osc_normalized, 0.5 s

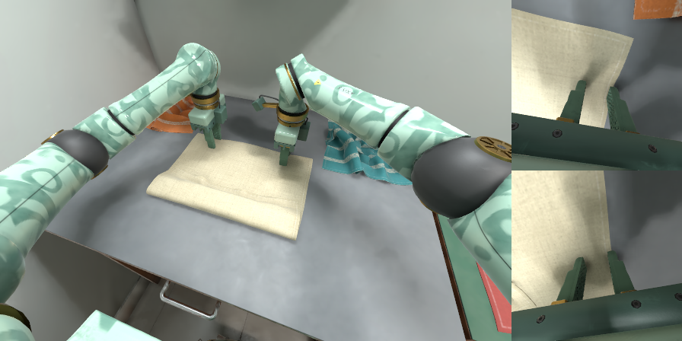R 613 67 793, 0 0 -100, 100 0 0, 31. L 614 279 793, 1 0 -100, 100 -1 1, 30. Base. Head 18 50. Camera 224 24 1189, 61 20 -77, 31 -95 0

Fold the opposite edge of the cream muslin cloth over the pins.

[-0.025, -0.001, 0.000, 0.003, -0.009, 0.000, 0.55, -0.024, -0.001, 0.000, -0.006, 0.007, 0.000, 0.56, 0.000, 0.000, 0.000, 0.000, 0.000]
